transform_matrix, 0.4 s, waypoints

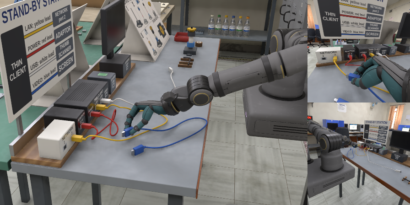R 501 332 50, 50 48 -73, 76 -65 9, 6, tips 12 28 105, 18 47 105, 3 48 105. Base. Camera 301 1201 552, 14 -89 -43, -99 -16 2
matrix: 0.425 0.758 0.495 0.501 0.596 -0.646 0.477 0.332 0.682 0.092 -0.726 0.050; gripper: 0.006; thumb: 0.012 0.028 0.105; index: 0.018 0.047 0.105; middle: 0.003 0.048 0.105
base: 0.000 0.000 0.000

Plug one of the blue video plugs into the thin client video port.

matrix: 0.595 0.645 0.480 0.512 0.309 -0.734 0.604 0.291 0.742 -0.211 -0.636 0.089; gripper: 0.000; thumb: 0.014 0.041 0.100; index: 0.017 0.037 0.102; middle: 0.003 0.044 0.104
